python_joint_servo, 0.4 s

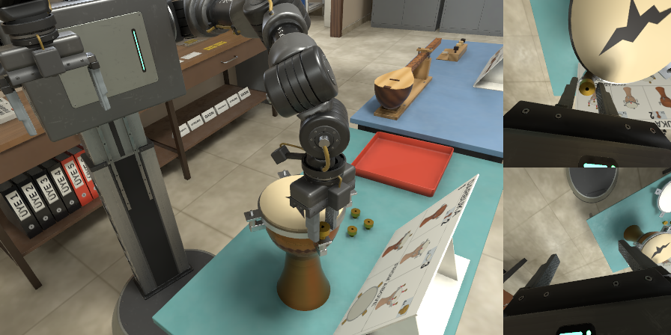R joints 136 25 -95 130 -72 41 -161, 360 -143 545, 0 0 -100, 0 100 0, 110. L joints 99 2 -119 47 -74 25 138, 665 143 310, 0 0 -100, -2 100 0, 35. Torso joints 804. Base. Camera 989 -207 780, -69 45 -57, 60 79 -10
right.servo_j([2.376, 0.437, -1.654, 2.261, -1.263, 0.719, -2.803])
right.gripper.move(0.110)
left.servo_j([1.722, 0.034, -2.070, 0.826, -1.297, 0.442, 2.404])
left.gripper.move(0.035)
torso.move(0.804)
base.move(0.000, 0.000, 0.000)

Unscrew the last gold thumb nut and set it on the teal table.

right.servo_j([2.378, 0.436, -1.655, 2.257, -1.265, 0.722, -2.807])
left.servo_j([1.792, 0.022, -2.266, 0.930, -1.117, 0.580, 1.570])
torso.move(0.803)
